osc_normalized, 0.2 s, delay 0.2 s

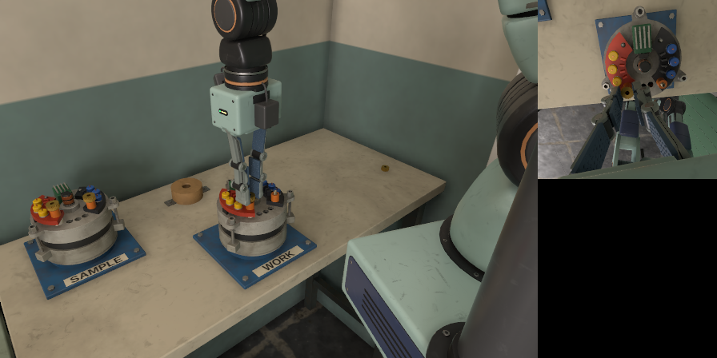R 342 218 155, 0 0 -100, 52 -86 0, 18. Base. Camera -203 349 513, 82 -25 -52, -29 -96 0

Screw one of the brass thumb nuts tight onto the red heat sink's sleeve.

[0.000, 0.001, 0.003, -0.001, -0.001, -0.658, 1.00, 0.000, 0.000, 0.000]
